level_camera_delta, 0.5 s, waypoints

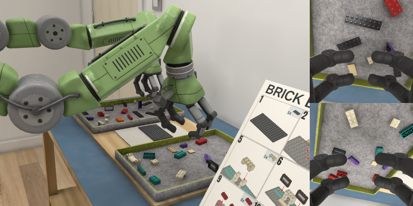R 79 311 751, 15 97 19, -78 0 62, 35, tips 18 -26 131, 18 25 130, -18 25 130, -18 -25 130. L -13 354 1165, 5 100 1, -61 2 79, 21, tips 18 20 130, 18 -17 129, -18 -17 129, -18 17 129. Base. Camera 425, 0 31 95, 100 -1 0

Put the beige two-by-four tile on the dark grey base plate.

R500500500500500500499i500500500m500500500r500500500 L540528501498475505502t500500501i500497501m500496501r500502502 B500500500
